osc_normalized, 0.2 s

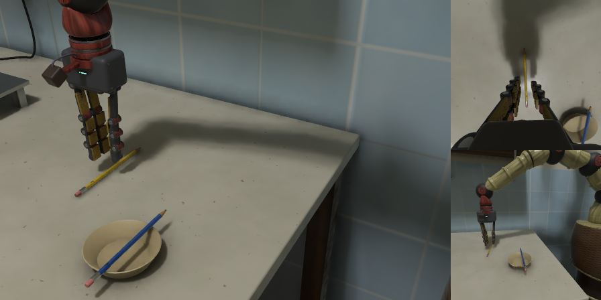R 576 516 51, 0 0 -100, -71 -71 0, 25. Camera -210 516 515, 82 -22 -53, -27 -96 -1

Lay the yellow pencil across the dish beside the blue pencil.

[0.006, -0.002, -0.094, 0.000, 0.000, 0.000, 0.62]
